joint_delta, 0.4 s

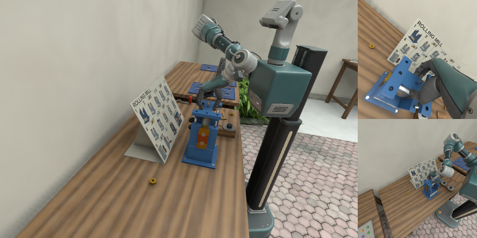R joints 121 2 -92 118 91 -100 130, 354 119 1010, -2 -2 -100, 95 -30 -2, 34, tips 16 23 124, 24 71 125, 6 72 125, -10 43 56, -22 42 51. Torso joints 604. Base. Camera 564 845 1362, -11 -86 -49, -99 8 8

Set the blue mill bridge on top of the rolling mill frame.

R500491500493506498513485t503533488i498482495m499484494r500500500l500500500 B500500500
